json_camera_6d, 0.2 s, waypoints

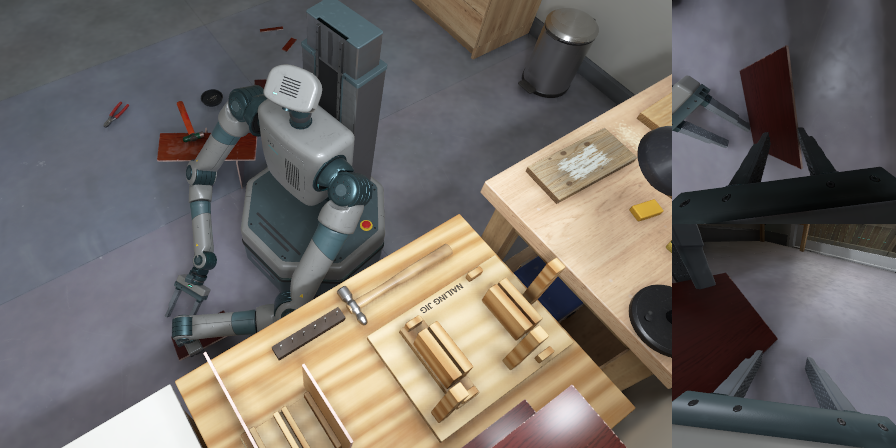R -613 370 2064, -44 89 11, -86 -45 24, 79. L -509 431 1914, -11 40 91, 50 81 -29, 51. Base. Camera 1987, 3 -52 -85
{"right": {"position": [-0.613, 0.370, 2.064], "rotation": [-0.266, -0.006, -0.964, -0.860, -0.450, 0.240], "gripper": 0.079}, "left": {"position": [-0.509, 0.431, 1.914], "rotation": [0.857, -0.425, 0.292, 0.503, 0.813, -0.294], "gripper": 0.051}, "base": [0.000, 0.000, 0.000]}

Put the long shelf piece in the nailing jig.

{"right": {"position": [-0.611, 0.373, 2.063], "rotation": [-0.266, -0.008, -0.964, -0.859, -0.451, 0.241], "gripper": 0.080}, "left": {"position": [-0.511, 0.427, 1.917], "rotation": [0.857, -0.426, 0.292, 0.503, 0.814, -0.289], "gripper": 0.051}, "base": [0.000, 0.000, 0.000]}
